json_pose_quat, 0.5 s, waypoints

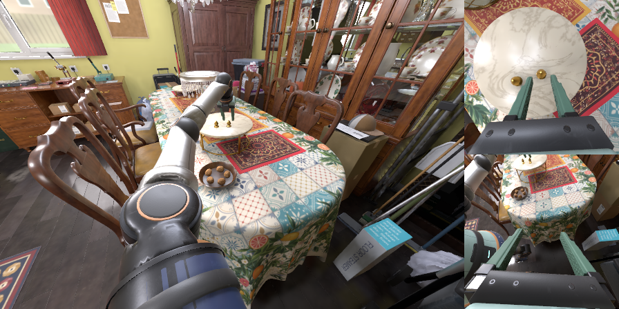R 402 -49 348, 5 77 -64, 95 -24 -21, 80. L 414 780 196, 28 42 -86, 83 -55 0, 37. Camera 80 78 515, 37 73 -58, 89 -45 0
{"right": {"position": [0.402, -0.049, 0.348], "rotation": [0.329, -0.741, -0.520, -0.267], "gripper": 0.080}, "left": {"position": [0.414, 0.780, 0.196], "rotation": [0.121, -0.851, -0.456, -0.230], "gripper": 0.037}}

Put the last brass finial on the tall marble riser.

{"left": {"position": [0.369, 0.713, 0.257], "gripper": 0.080}}
